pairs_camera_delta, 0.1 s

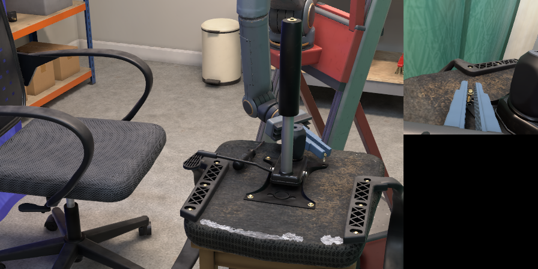R 322 46 1781, 57 51 -64, -81 25 -52, 13. Camera 1443, -2 -91 -41

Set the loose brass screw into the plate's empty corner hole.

position x=-1 y=+4 z=-1 grip=-2
